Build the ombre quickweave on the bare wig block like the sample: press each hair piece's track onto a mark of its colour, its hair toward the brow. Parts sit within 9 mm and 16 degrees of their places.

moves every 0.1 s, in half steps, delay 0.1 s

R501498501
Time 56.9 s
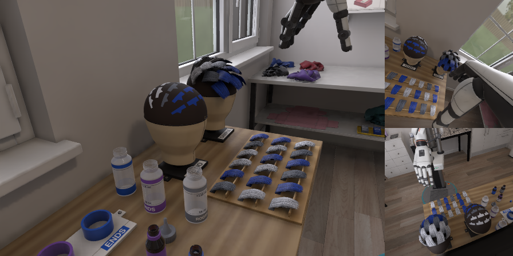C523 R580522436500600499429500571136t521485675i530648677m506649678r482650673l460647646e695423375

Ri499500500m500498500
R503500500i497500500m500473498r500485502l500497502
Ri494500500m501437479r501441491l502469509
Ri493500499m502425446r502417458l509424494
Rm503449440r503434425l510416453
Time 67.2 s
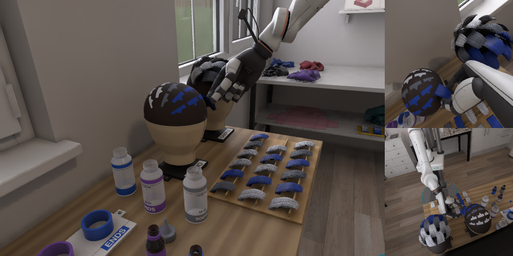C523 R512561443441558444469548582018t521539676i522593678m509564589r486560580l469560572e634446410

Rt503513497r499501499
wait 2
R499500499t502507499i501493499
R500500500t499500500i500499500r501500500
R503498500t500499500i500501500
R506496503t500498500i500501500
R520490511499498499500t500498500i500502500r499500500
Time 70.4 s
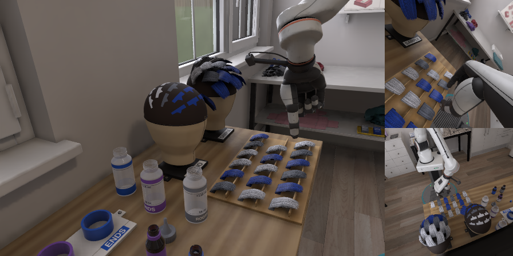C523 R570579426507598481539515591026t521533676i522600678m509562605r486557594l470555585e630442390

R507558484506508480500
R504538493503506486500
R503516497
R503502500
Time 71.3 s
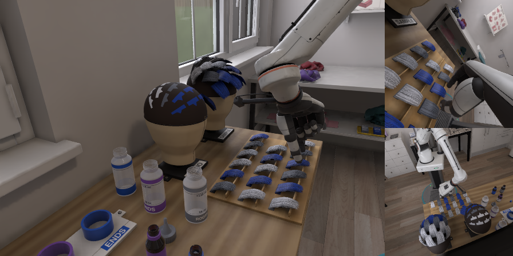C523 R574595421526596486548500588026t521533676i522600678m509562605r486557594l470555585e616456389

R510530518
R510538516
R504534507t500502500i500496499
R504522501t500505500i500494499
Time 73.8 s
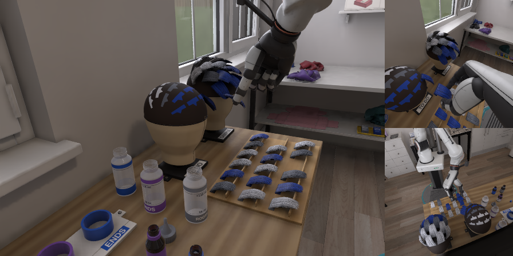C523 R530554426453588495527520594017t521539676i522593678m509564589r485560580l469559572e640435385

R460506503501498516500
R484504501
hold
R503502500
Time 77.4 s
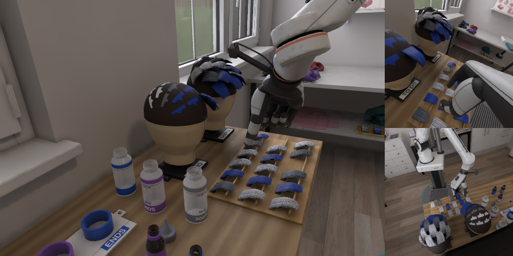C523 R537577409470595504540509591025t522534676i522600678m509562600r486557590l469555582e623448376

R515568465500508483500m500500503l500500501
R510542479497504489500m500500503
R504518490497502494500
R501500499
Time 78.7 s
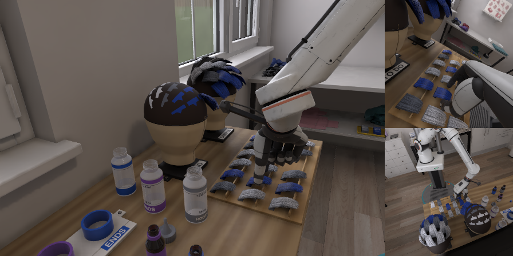C523 R543601402486599507548500588025t522534676i522600678m509562605r486557593l469556585e611463373

R501508501t500504500i500495500
Rt500506500i500494500
R503500500t500504500i500494500
Rt500503499i500497499
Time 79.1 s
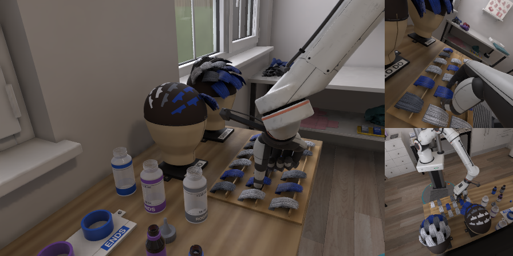C523 R543605403486599507548500588018t522539677i522595678m509562605r486557593l469556585e610465373

R501494499t500508498i500492498m500500497r500501497l501500497
R503472497501500501500t500513496i501488496m500500495r500500496l501501496
R503446497506502506500i502487496r500500496
R499424493514504514500t501514497i502486497m500500495r500500496l501501496
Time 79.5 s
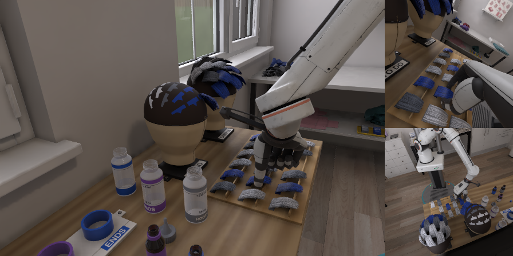C523 R543602403486599508548500588016t521540677i521594678m509562602r486557591l470556582e611463373

R493414487523506520500m500500496r500500496
R484412484527506521500m500500496r500501496l501501497
R479412484528508523500m500500496r500501496l500501497
R473414485530508524500m500500496r500501496l500501497
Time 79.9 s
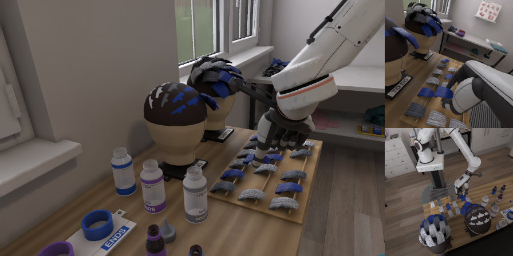C523 R540585401474594522551494586016t521540677i522594678m509562597r486558586l470557578e618455368

R467420485528508523500m500500496r499501496l500501497
R459420487528508525500m500501496l500501497
R455424492528508525500r499502498
R452432497530508524500m500502498
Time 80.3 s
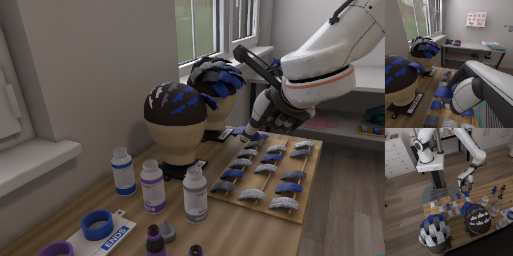C523 R532566399460581542558487581016t521540677i522594678m509562591r486559581l469559574e620454363

R445440504530508524500
R434458519528506525500i502486496r500502499l500500499
R431480533528506525500
R441508540526506523500
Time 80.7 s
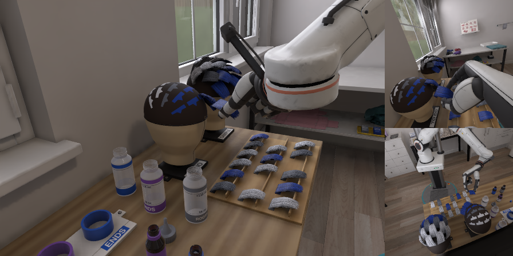C523 R519552401450563559564482574017t521540677i522594678m509564589r486560580l469559572e615461360

R458526540521504518500
R476524530
R490512516
hold
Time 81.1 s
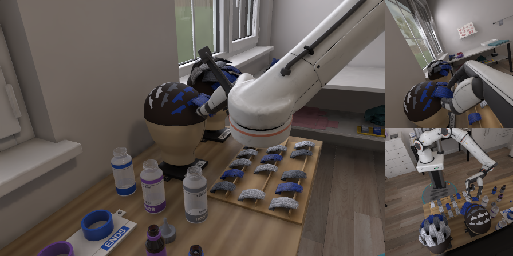C523 R509555409446548569569480569017t521540677i522593678m509564589r486561579l469559572e606476360

R504500501501500501500
hold
hold
hold
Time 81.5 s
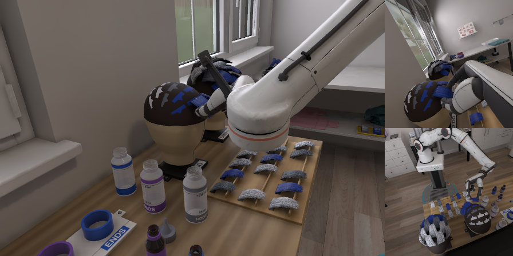C523 R508555409445547569569480569017t521540677i522593678m509564589r486561579l469559572e606477361

R497496508497500497500
R493496513494502494500
R494498511
R497502506t502515496
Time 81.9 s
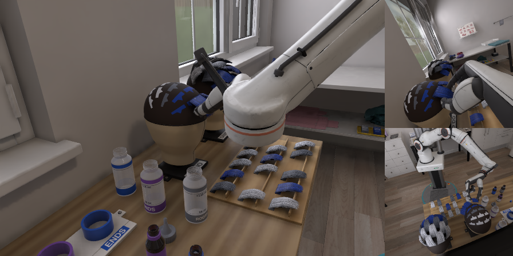C523 R507555411447550569569480569017t521540677i522593678m509564589r486561579l469559572e605477362

R500502506
R500500506
R500502506
R499502504
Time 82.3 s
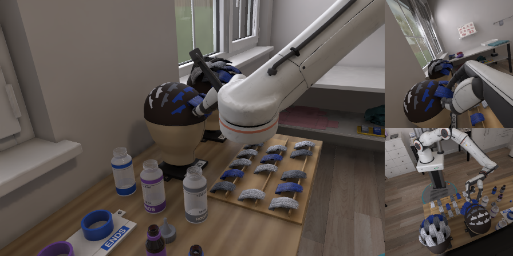C523 R506556412447550568570480569017t522541677i522594678m509564589r486561579l469559572e605478362

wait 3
Rt501507499i501493499
R501498501t500499500i500499500
Ri500501500
R504496499t500499500i500501500
R516482484499500499500t500498500i500502500
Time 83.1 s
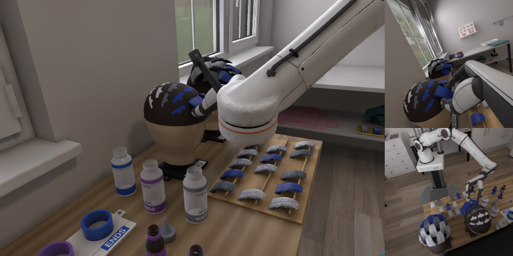C523 R506556412447550568569479569019t521539677i521596678m509564589r486561579l469559572e605478362

R528468469494500497500
R539460457486498489500t500498500m500499502r500499501l500499501
R548464455479498479500t500498500i500501500m500499507r500497504l501498505
R556478455476496476500t500496500i500502500m500497510r500495506
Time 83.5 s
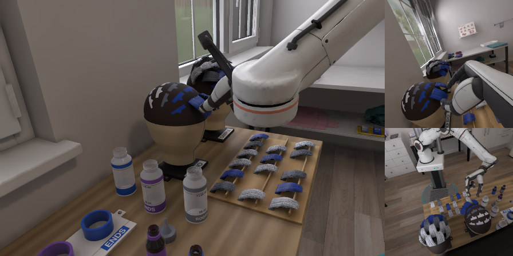C523 R512550405449558564567480571022t521537677i521597678m509564591r486560580l468559573e609470361

R562496457474496475500t500497500m500497507r500498508l501498507
R562516466474498475500m500498506
R561530473474498475500m500500503r500499504l500500504
R559542480473496473500m500500503r500500503l501500502
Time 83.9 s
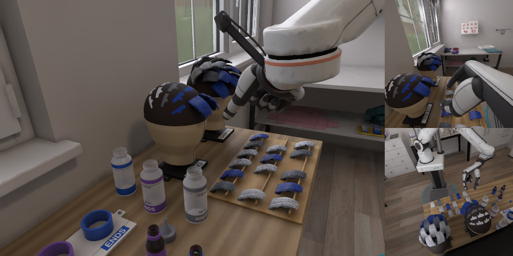C523 R526552396460577550562482577024t521534677i522599678m509560601r486557589l469556581e618457360

R554546486472496475500m500501503r500500503l501500502
R551552491473496476500r500500503l501500502
R549554493474496475500m499501502l500500502
R548556497474496475500m499501502r500500502l500499502
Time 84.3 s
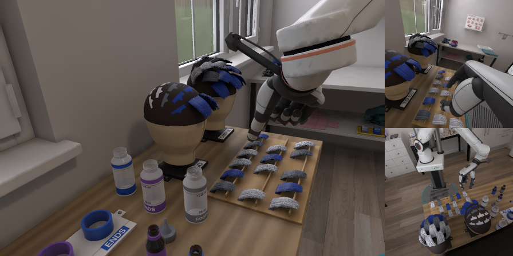C523 R538564392475591533556486582025t521534677i522600678m509561604r486557593l470556583e621452362

R542558500474496475500
R542562503473496476500
R540562503473496476500
R540564503474496475500
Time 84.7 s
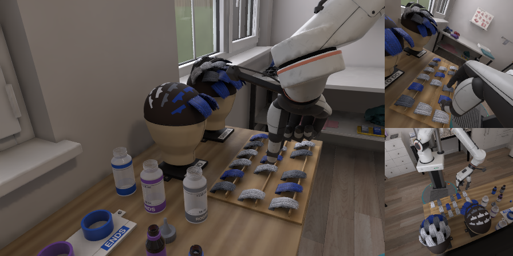C523 R547577391490598516552491585025t521534677i522600678m509562605r486557594l469555585e620452366

R538566504474496475500
R533558507477496480500
R525546508482498484500
R518528504489498489500
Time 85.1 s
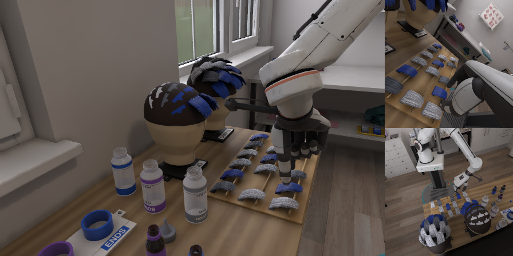C523 R557592391509600497548498588025t521534677i522600678m509562605r486557594l469555585e615457370

R508512500494498494500
R503502500
hold
hold
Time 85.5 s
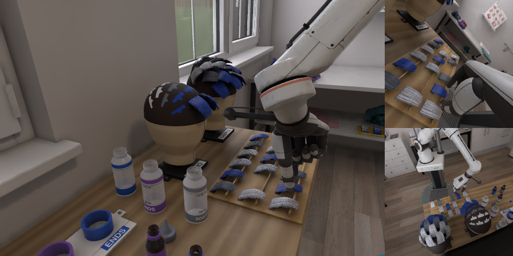C523 R558596391513599493547500588025t521534677i522600678m508562605r486557594l469555585e613460372

hold
R503498500
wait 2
R507512510
R511528520499502501500
R509538517
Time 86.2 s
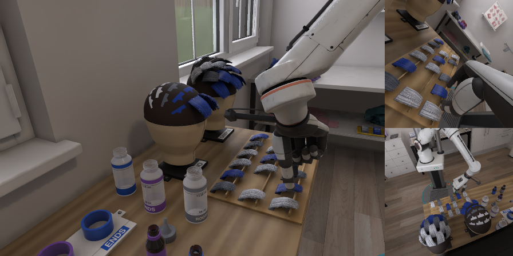C523 R559597391513599493547500588025t521534677i522600678m509562605r486557594l469555585e613460372

R503534508t500503500i499496500
R501522501t500505500i499494500
R503510500501500501500t500505500i500493500
R503502500t500504500i500493499
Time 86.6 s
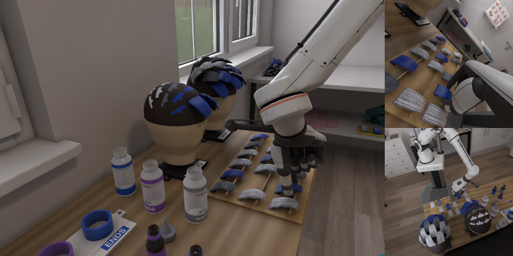C523 R559604394513599492548501588020t521537677i521596679m509562605r486557594l469555585e611464373

Rt500499500i500497499
Rt501505499i501493498m500500499r500501498l501500499
R503494500t501511497i501489497m500500495r500500496l501501496
R503470500503502500500t501515497i501487497r500500496
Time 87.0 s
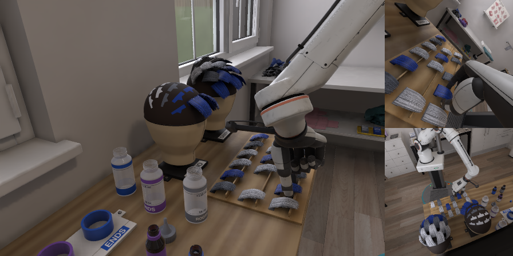C523 R559604394512599493548500588018t521538677i522593678m509562604r486557593l470555584e610464373

R504444501507504501500t501514497m500500495r500500496l501501496
R513428510520508503500i502487497m500500496r500500496l501501496
R521424521530512504500m500500496r500500496
R528432534534514506500m500500496r500501496l500501497
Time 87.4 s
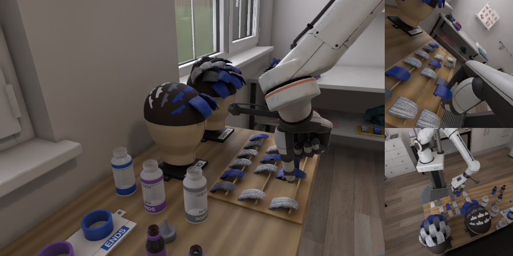C523 R561592396511599502552493585017t521539676i522592678m509562598r486557587l470557578e614459372

R533438547537516506500m500500496r500501496l500501497
R538446552538516504500m500500496r499501496l500501497
R538452555537514503500m500500496r499501496l500501497
R538456558538516504500
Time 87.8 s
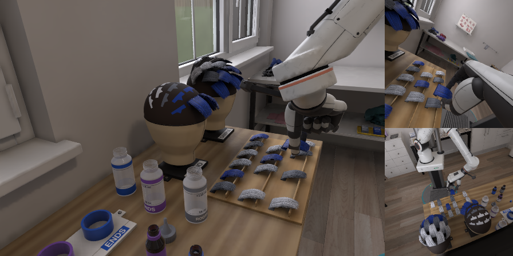C523 R568579407507596527562475575017t521539676i522592678m509562593r486558582l470558575e619453371

R541460561538516504500m500501497r500502498l500501498
R541464564538516504500
R543466565538516504500
R543470565537516506500m500501500r499502499
